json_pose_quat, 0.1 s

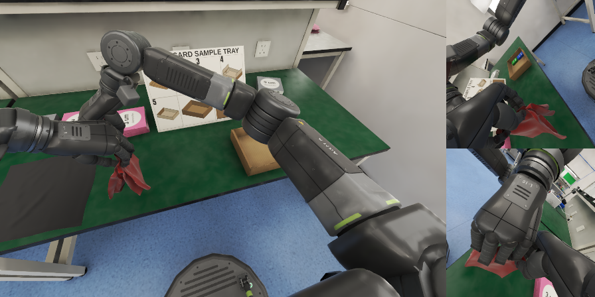R 494 145 202, 0 1 -100, -11 99 1, 0, tips 16 44 122, 23 57 125, 4 56 124, -12 52 122, -28 54 109. L 420 135 202, 20 -1 -98, -10 99 -3, 0, tips 15 -45 122, 21 -58 125, 4 -58 125, -13 -54 122, -28 -56 109. Base. Head -17 43. Camera 148 -22 536, 58 -22 -78, -29 -95 5
{"right": {"position": [0.494, 0.145, 0.202], "rotation": [0.002, 0.055, -0.998, -0.004], "gripper": 0.000, "thumb": [0.016, 0.044, 0.122], "index": [0.023, 0.057, 0.125], "middle": [0.004, 0.056, 0.124], "ring": [-0.012, 0.052, 0.122], "little": [-0.028, 0.054, 0.109]}, "left": {"position": [0.420, 0.135, 0.202], "rotation": [0.101, -0.052, 0.994, -0.008], "gripper": 0.000, "thumb": [0.015, -0.045, 0.122], "index": [0.021, -0.058, 0.125], "middle": [0.004, -0.058, 0.125], "ring": [-0.013, -0.054, 0.122], "little": [-0.028, -0.056, 0.109]}, "base": [0.000, 0.000, 0.000], "head": [-0.301, 0.750]}

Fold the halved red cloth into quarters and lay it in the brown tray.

{"right": {"position": [0.494, 0.147, 0.201], "rotation": [0.002, 0.055, -0.998, -0.003], "thumb": [0.019, 0.067, 0.110], "index": [0.020, 0.040, 0.118], "middle": [0.005, 0.051, 0.121], "little": [-0.027, 0.054, 0.109]}, "left": {"position": [0.420, 0.137, 0.202], "rotation": [0.101, -0.052, 0.994, -0.009], "thumb": [0.016, -0.051, 0.119], "index": [0.020, -0.052, 0.122], "middle": [0.004, -0.056, 0.123], "ring": [-0.013, -0.055, 0.122], "little": [-0.028, -0.055, 0.109]}, "base": [0.002, -0.013, -0.005], "head": [-0.303, 0.750]}
